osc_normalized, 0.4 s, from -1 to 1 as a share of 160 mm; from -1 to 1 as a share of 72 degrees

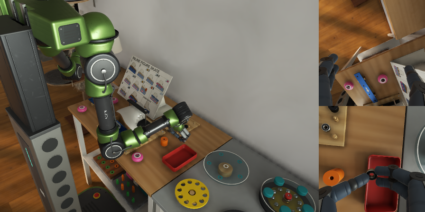R 457 -311 91, 30 -13 -95, 9 -98 16, 9, tips 0 -13 128, 12 13 130, -12 13 131. L 534 539 223, 0 -1 -100, 82 -57 0, 126, tips 0 75 145, 12 -74 147, -12 -74 147. Base. Camera -333 -908 960, 60 57 -56, 71 -71 3

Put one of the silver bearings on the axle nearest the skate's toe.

[-0.420, 0.528, 0.152, 0.066, 0.106, -0.123, 1.00, 0.000, 0.000, 0.000, 0.000, 0.000, 0.006, 0.000, 0.000, 0.000, 0.000, 0.002, -0.001, 0.000, 0.000, 0.000, -1.00, 0.000, 0.000, 0.000, 0.000, 0.000, 0.000, 0.000, 0.000, 0.000, 0.000, 0.000, 0.000]
